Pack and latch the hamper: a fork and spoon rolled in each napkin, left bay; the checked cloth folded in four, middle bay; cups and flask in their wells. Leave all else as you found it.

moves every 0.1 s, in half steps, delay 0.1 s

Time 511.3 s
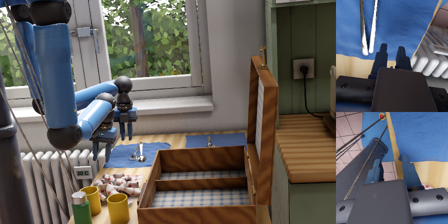C517 R419660638480598502597521490037e411604559 L443655676495600501400495503020e366604666

L550506454498494494500
L549514458500494496500
L543520462500494496500
L528524474
L515522485
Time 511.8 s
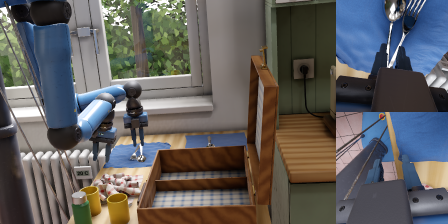C517 R420660638480598502597521490037e411604559 L455659665500600500400500498020e375604666

L506512496
hold
L498500500
hold
hold
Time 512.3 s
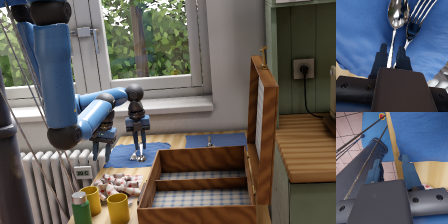C517 R419660638480598502597521490037e411604559 L456661664500600500400500498020e377604665

hold
L500504500500498500500
L500510500
L500516500500498500500
L500518500
L500516500500498500500
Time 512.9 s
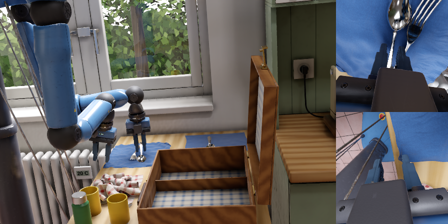C517 R419660638480598502597521490037e411604559 L456664664500600500400500496020e377604665

L500510500
hold
hold
hold
L500508500500500500494
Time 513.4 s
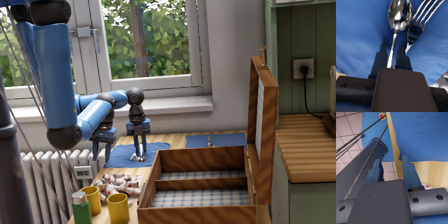C517 R419660638480598502597520490037e411604559 L457665664500600500400500496020e377604665

hold
hold
L498508500500500500495
hold
L500504500500500498497
